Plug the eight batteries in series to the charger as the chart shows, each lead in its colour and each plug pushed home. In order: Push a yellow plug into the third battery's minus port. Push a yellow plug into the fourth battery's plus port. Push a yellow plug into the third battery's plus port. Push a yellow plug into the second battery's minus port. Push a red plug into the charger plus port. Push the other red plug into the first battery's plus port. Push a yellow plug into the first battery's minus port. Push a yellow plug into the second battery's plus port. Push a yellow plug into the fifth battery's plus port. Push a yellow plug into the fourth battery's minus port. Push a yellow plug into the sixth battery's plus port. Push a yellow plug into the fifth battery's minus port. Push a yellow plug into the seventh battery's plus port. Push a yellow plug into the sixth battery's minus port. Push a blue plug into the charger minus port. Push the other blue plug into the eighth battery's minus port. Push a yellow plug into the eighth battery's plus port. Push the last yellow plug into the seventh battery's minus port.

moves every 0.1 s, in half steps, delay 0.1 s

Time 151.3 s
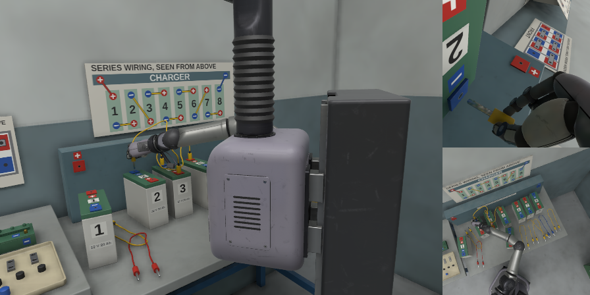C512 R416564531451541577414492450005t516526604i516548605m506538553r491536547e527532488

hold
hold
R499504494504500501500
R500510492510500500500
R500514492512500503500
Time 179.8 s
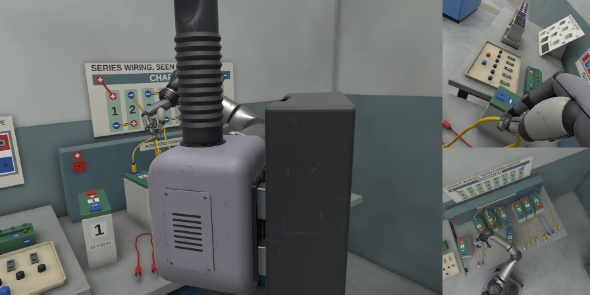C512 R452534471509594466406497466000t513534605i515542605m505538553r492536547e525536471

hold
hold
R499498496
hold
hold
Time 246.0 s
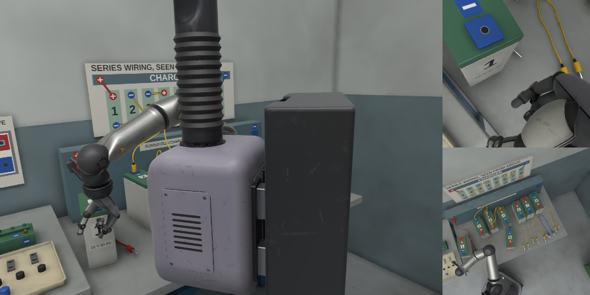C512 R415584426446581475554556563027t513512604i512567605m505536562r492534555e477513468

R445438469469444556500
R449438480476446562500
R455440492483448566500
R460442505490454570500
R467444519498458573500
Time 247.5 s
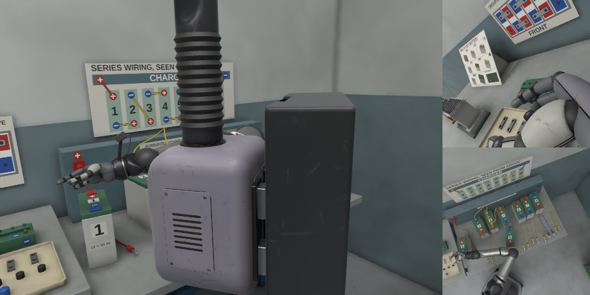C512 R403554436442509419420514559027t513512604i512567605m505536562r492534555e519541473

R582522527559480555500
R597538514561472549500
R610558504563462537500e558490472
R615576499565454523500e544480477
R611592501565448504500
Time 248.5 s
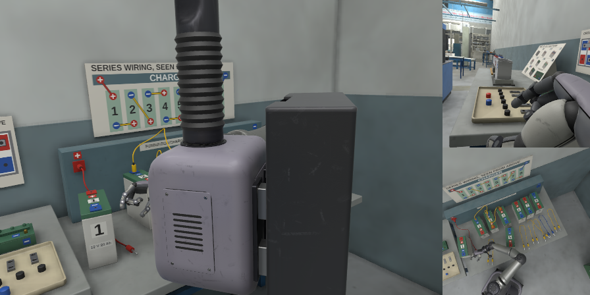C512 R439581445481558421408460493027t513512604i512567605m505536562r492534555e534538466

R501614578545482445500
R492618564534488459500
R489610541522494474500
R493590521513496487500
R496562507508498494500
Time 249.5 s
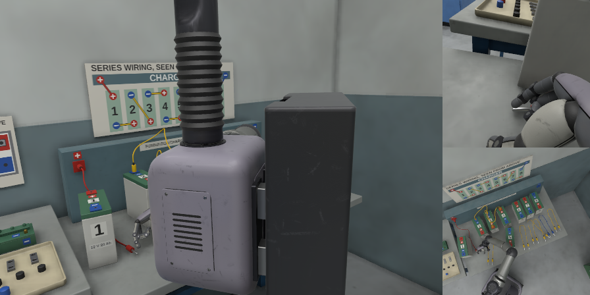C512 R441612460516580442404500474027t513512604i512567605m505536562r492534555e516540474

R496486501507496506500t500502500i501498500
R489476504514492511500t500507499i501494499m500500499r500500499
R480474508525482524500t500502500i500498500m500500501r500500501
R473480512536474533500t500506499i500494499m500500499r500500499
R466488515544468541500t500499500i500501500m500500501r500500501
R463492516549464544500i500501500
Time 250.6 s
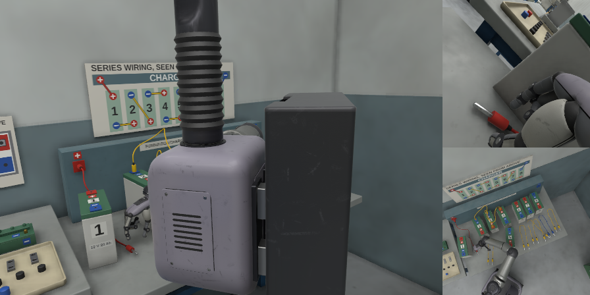C512 R431609467490598485422483440023t513515605i513564605m505536563r492534556e517539473

R474522496519486517500
R481522492
hold
R497504495502500500500
hold
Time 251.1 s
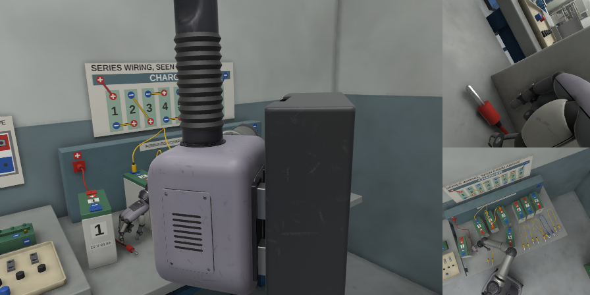C512 R426612467478598497431482430023t513515605i513564605m505536563r492534556e514540474

hold
hold
R500502492t500504500i500497501
R500506484500498500500t500505499i500497500m500500499
R501514480t500509498i500493499m500500498r500500498
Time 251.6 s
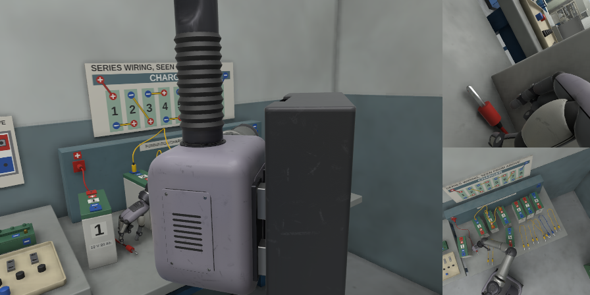C512 R426613467478598498431483430021t513517605i513563606m505536563r492534556e514540474

R500520484t500502500i500497500m500501500r500501500
R500522490500498500500t500504499i500495499m500500499r500500499
R501520494t500499500i500499500m500500501r500500501
Rt500498500i500501500
R500506498t500497501
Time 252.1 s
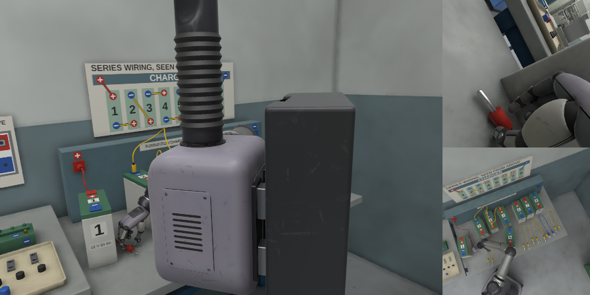C512 R426617464478598497432483429012t513522604i513557605m505536562r492534555e513541474

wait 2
Rt500498500
hold
Rt500503500i500497500
R498500498i500496500
R498502498498500500500i500496500
Rt500504500i500496500
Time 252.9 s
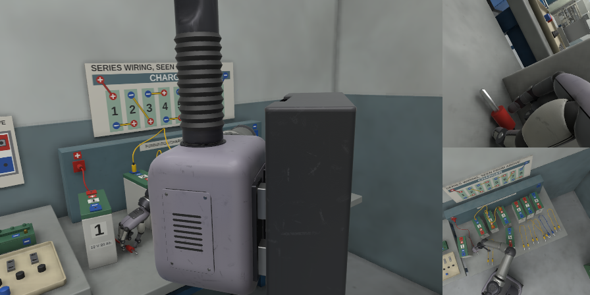C512 R426617464478598497432483429012t513522604i513557605m505536562r492534555e512541474

Ri500496500
Rt500503500i500496500
Rt500503500i500495500
Rt500503500i500495500
R500500498t500499500i500499500
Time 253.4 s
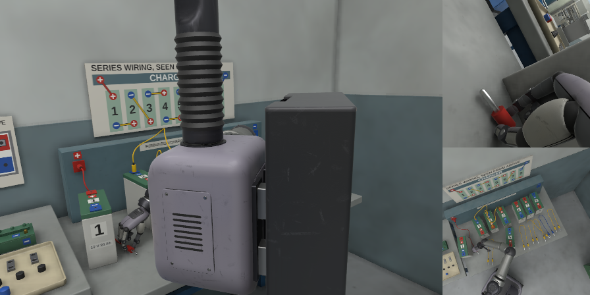C512 R426617464478598496432482429006t512526604i513552606m505537562r492534555e512541474

R506496493500504498500t501503499i501496498
R512492491499510496500t501508498i501492497m500500498r500500498
R518490486496522489500t502511497i502489496m500500497
R518492484493536484500t501511497i501491497r500500497
R520494482490546479500t501511497i501490497m500500497
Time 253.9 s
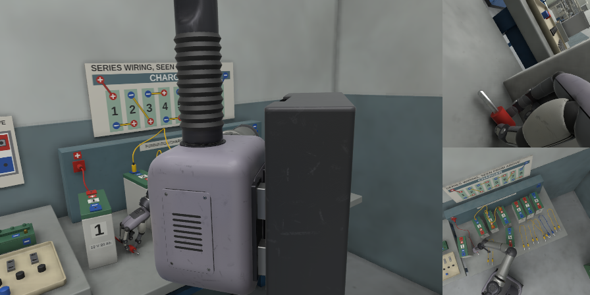C512 R428616463482598497426484434004t513526604i513550605m505537560r492534554e514541474

R520496482489552477500m500500497r500500498
R520498484485554476500r500500498
R520500486479552475500i502490497m500500497r500500498
R517502488469546473500
R514506491459538472500m500500498r500500498
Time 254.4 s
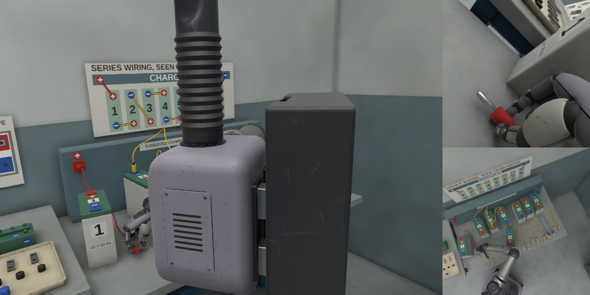C512 R433616460496599491407493465004t512527604i513550605m505537556r492534551e520539473

R511508496450528474500m500500498r500500498
R508508500446518477500
R506506501440510482500
R503506503440504486500t502510497m500501498r500501499
R499506504445502490500
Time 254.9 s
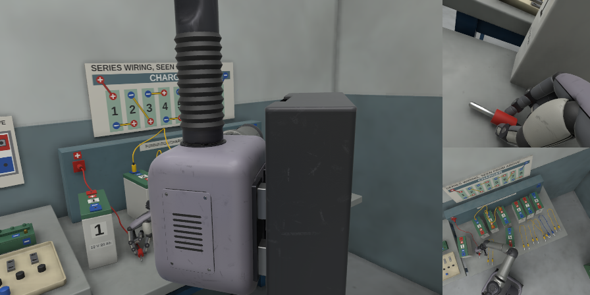C512 R435617458509590457402501481004t512527604i514550605m505537554r492534549e517540473

R499504504454500494500
R498502502470500495500
R498502500484500498500r500501499
Rt502508498i501493497
Rt502504499i500496498m500500501
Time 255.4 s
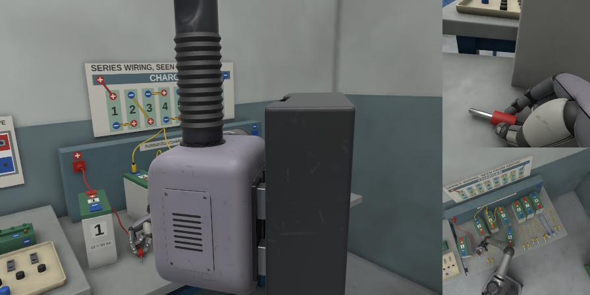C512 R435618458512576436402500482003t513528604i514549605m505538552r492535547e510542475

Rt501503499i499497499m500499502r500500501
Ri500497499r500500502
Rt501505499i501494499m500499502
R500498498t501508498i502491497m500500501
R502496498t501510497i502488496m500501499r500500499
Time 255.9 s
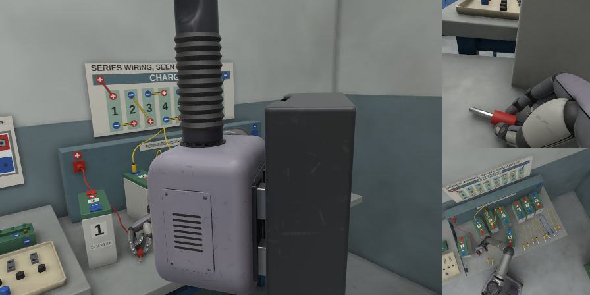C512 R435618458512575435402500482005t513527604i514551606m505537555r492536549e509543475

R503488497t501512496i502487495
R503480495t500507498i500493497r500501498
R502460492t501507498m500500499
R502444490i500493498
R501430488
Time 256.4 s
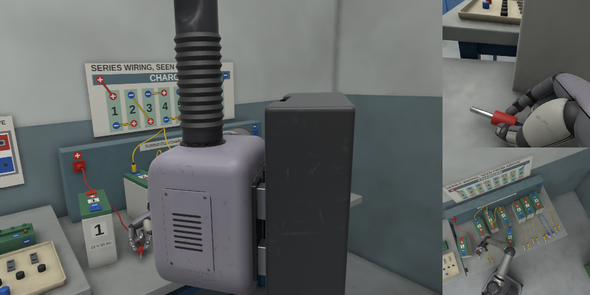C512 R436614458512575436402500482005t513527604i513551605m505538553r492537547e511542475

R501426488
R500434490
R502448492
R501468494
hold
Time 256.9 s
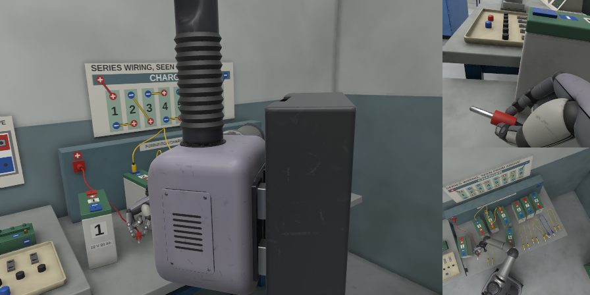C512 R436602456512576436402500482005t513527604i513551605m506538553r492537547e518540473

hold
hold
hold
R499490504505498503500
R498478510512496509500
R496460518525490516500
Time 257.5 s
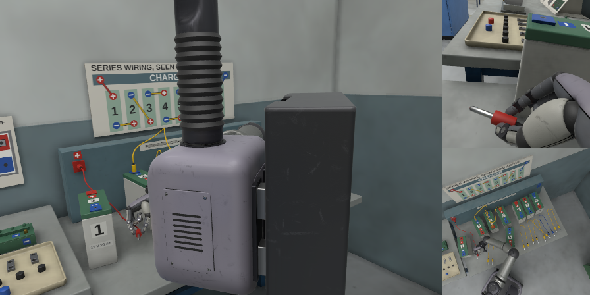C512 R436600456512576437402499481005t513527604i513551605m506538553r492537547e519539473

R494442527535484524500
R490426535548480531500
R485418540556476535500
R474414541561474538500
R464416541562474541500
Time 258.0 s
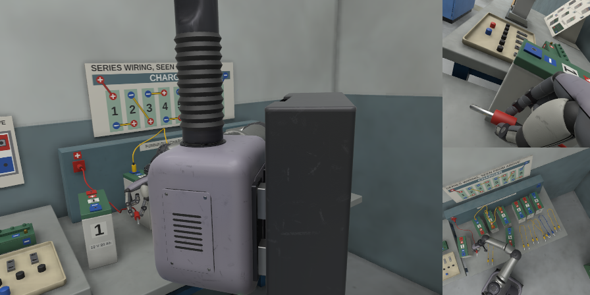C512 R434588464502592462406488468005t513527604i513551605m506538553r492537547e524538471

R454418539564476541500
R447420535564476543500
R440422529564478543500
R433426526566478544500
R428430520566480542500t500507498i501491497
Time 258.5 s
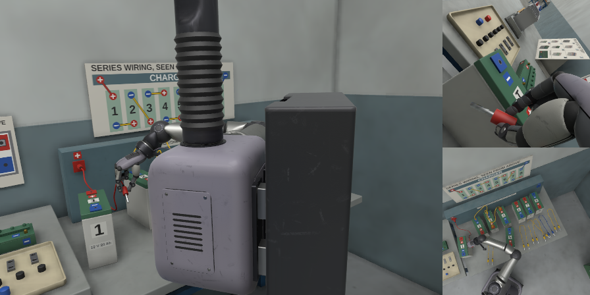C512 R423572473476597503418481445005t513527604i513551605m506538553r492537547e524538471

R420434517566480542500t500509497i502489496
R414438509566480542500t500511496i502487495
R410444506564482541500t501513496i503486495
R416474508557484538500t501515495i502485494
R426506512546488531500t502517494i503483493
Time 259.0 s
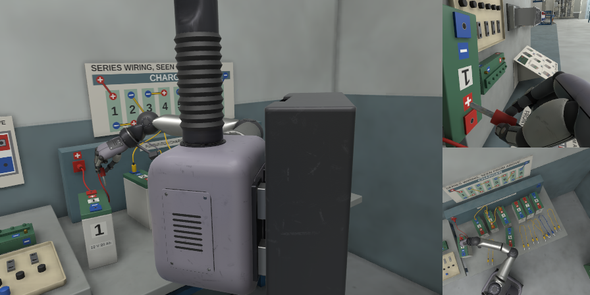C512 R406559477448576538431489428004t513527604i514550605m506538553r492537547e517536473

R445532514530492521500
R464538512518496512500
R484530509t501514496i502486495
Rt501508498i501492497
Rt501507498i501493498
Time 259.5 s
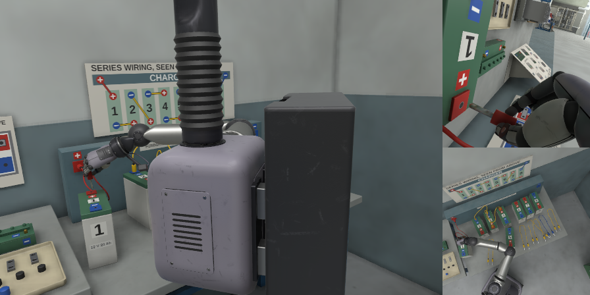C512 R397564480438562547436494423004t513527604i513550605m506538553r492537547e511536475

hold
Rt500507498
hold
R498498498
hold
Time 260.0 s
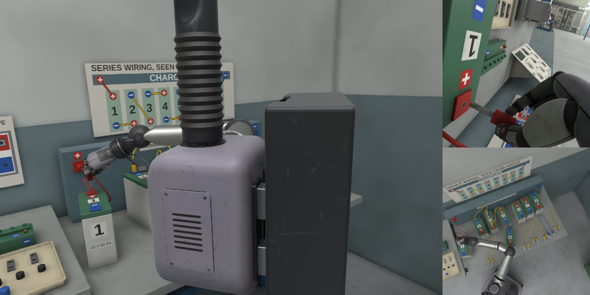C512 R397564480437562548436494423005t513527604i513550605m506538553r492537547e511536475

R498500498505500505500
R498502498517502514500
R499506496523502517500
R499510494519500517500
R499512494512500511500
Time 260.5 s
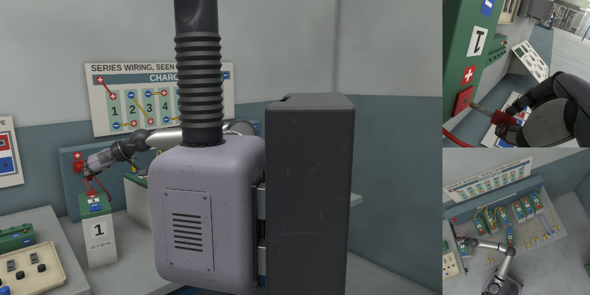C512 R396565480434554553436496424005t513527604i513550605m506538553r492537547e512537474

R499516496
R499516496
hold
hold
R500500498
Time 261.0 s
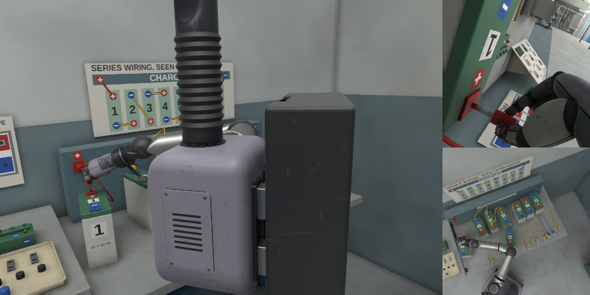C512 R396568480432549555436497423005t513527604i513550605m506538553r492537547e513537474

hold
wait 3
R500502498498500498500
R500506498497500495500t500509498i501491497
R500512500494500492500t501509497i502490496
R500514500492500490500t501510497i502489496
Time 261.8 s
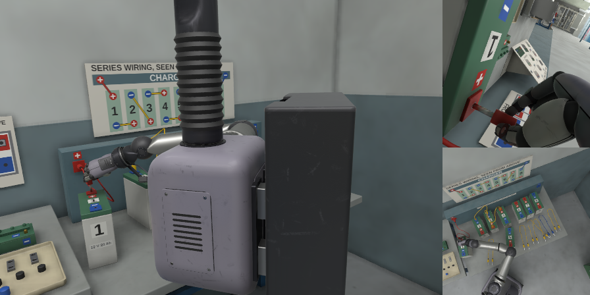C512 R396568480433551554436497424005t513527604i513550605m506538553r492537547e513537474

R498518500491500488500
R500522498492500488500t501511497i501490497
R498520498494500490500t501512496i501489496
Rt503514495i502487495
R498510500t504516495i503485494
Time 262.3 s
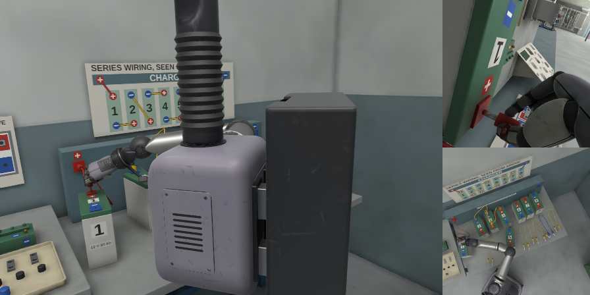C512 R397571480436558551435497424003t511528604i513549605m506538553r492537547e512537475

Rt504517494i503483493
Rt504513496i501488496
Rt503510497i500491497m500500501r500499501
R498500500t501502500i500497499m500500503r500499502
Rm500499504r500498503
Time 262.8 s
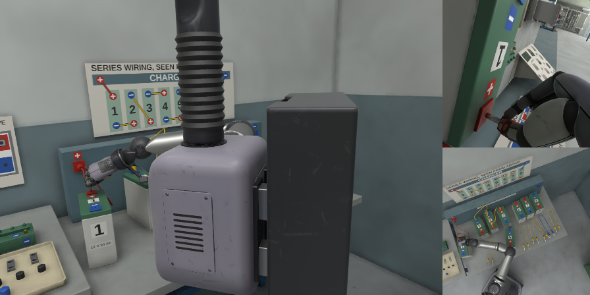C512 R397572480437559551435497424000t513532603i514547604m506538553r492536547e511537475

Rm500499504r500499503
hold
R496502499
R498500500
hold
Rt500503499m500500501r500500501
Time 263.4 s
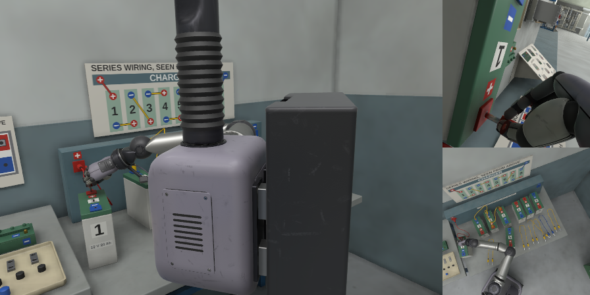C512 R397572480437559551435497424000t513531604i514547604m506536557r492535551e512537475

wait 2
Rt500501500i500499500m500500499r500500499
Rt500499500i500501500m500500499r500500499
Rt500497500i500503500
Rt500496500i500504500
Rt500494500i499506500m500500501r500500501
Rt499489501i499512501m500500502r500499503
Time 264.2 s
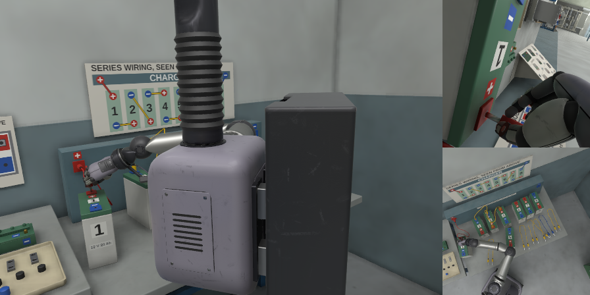C512 R397572480437559551435497424003t513528604i514550605m506536557r492535551e512537475

Ri499511501m500499503r500499504
Rt500494501i500507501
Rt500498500i500502500m500500502r500500502
Rm500501502
Rr500500501
hold
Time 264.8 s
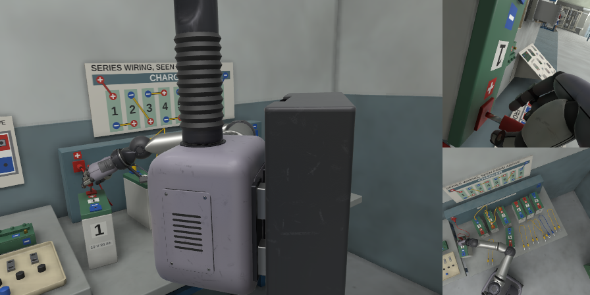C512 R397572480437559551435497424018t513518604i513561605m506536561r492534555e512537475

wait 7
R498498498500500498500
R496500499501500496500
R494498501500498492500
R493492505495498487500
R493480505491500484500
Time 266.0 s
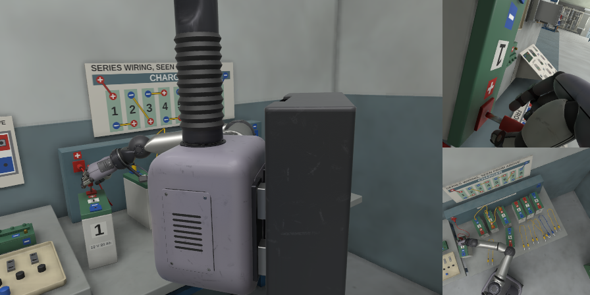C512 R397572480438560551436498424018t513519604i513561605m506537562r492534555e511537475

R493460503488500483500
R496446501489500485500
R498456498492500490500
hold
hold
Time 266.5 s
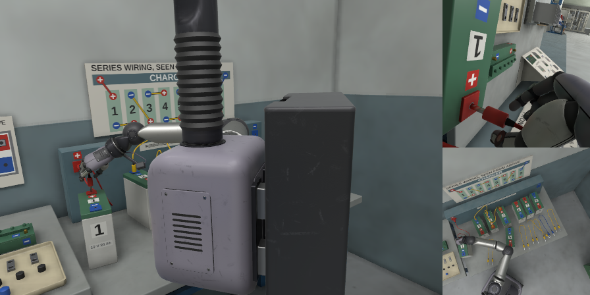C512 R396566481445569546436500423018t513519604i513561605m506537562r492534555e507535475

hold
hold
R500498502497500495500t500501500i500498500
R497498503494500492500t500504500i500495500
R497496503490500490500
